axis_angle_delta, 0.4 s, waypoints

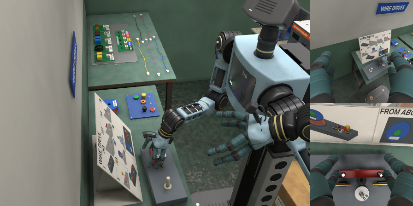R 449 -19 65, 43 2 -90, 6 -100 0, 89, tips 19 -53 131, 19 53 131, -19 53 131, -19 -54 131. L 328 332 510, 74 -44 -51, -45 -89 10, 112, tips 19 66 131, 19 -66 131, -19 -66 131, -19 66 131. Base. Camera 596 837 1056, -15 -77 -62, -98 18 1

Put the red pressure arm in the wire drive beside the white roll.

right position: 0.0 0.0 0.0; gripper: 10.6; thumb: 0.0 -0.8 0.0; index: 0.0 0.9 0.0; middle: 0.0 -0.2 0.3; ring: 0.0 0.2 0.3
left position: 0.0 0.0 0.0; rotation: 0.67 -0.74 0.03 0.1
base: 0.0 0.0 0.0
